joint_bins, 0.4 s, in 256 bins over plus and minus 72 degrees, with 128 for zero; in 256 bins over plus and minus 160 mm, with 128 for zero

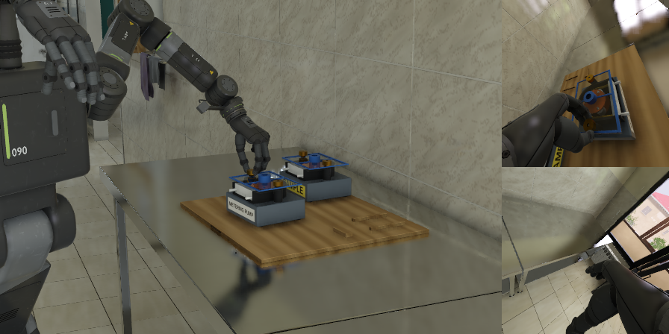R joints 113 42 -66 97 -99 105 -129, 461 -198 452, 0 0 -100, 100 0 0, 96, tips 15 -12 123, 21 106 124, 4 106 125, -13 107 122, -28 104 102. L joints 46 136 -95 107 -10 26 98, 125 618 121, 1 0 -100, -100 -5 -1, 16, tips 15 -33 124, 25 -65 125, 6 -62 125, -10 -43 56, -22 -42 51. Torso joints 359. Camera 1436 -937 616, -63 74 -23, 77 64 -2

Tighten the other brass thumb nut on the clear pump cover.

128 128 128 128 128 128 128 255 128 128 128 128 128 128 128 128 128 128 128 128 128 128 128 127 129 129 128 128 129 128 54 130 144 133 130 116 131 128 120 131 128 128 128 128 128 128 128
